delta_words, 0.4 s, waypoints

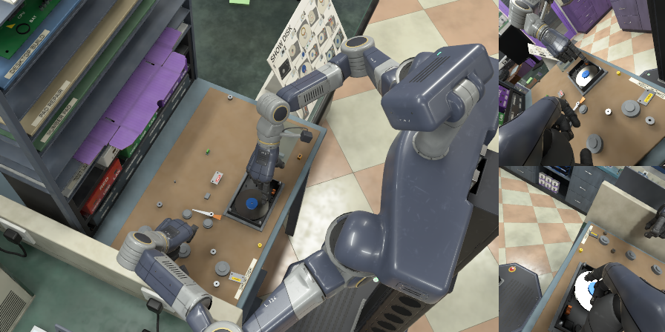R 102 1406 721, 23 97 2, -44 12 -89, 72, tips 15 -12 123, 15 106 124, 6 44 74, -10 40 66, -21 39 59. L -134 1375 513, 0 100 0, -58 0 -82, 21, tips 17 -21 107, 17 -72 108, 6 -44 74, -10 -41 66, -22 -39 59. Base. Camera 2359, 2 88 48, 100 -3 0

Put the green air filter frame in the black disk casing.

R left 15 away 10 tipaway 0 close 29t500522492i500481497m500500500r500500500l499500500 L right 0 tipaway 0 open 1t500499500i500500500m500500500r500500500l500500500 B500500501
